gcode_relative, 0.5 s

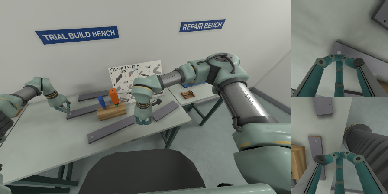R 382 -13 150, 0 0 -100, -100 6 0, 0, tips 0 -7 146, 7 4 147, -6 4 147. L 563 524 58, 0 -1 -100, 95 -31 1, 0, tips 0 6 147, 6 -4 147, -6 -4 147. Base. Camera 108 -3 622, 70 -5 -71, -7 -100 0

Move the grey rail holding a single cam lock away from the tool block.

T2 G91 G1 X18.5 Y-47.0 Z6.0 A-4.7 B-5.5 C13.2 S85.8
T2 M100 (thumb) 0.0 55.5 3.1
T2 M100 (index) 52.7 -30.5 3.6
T2 M100 (middle) -52.6 -30.5 3.6
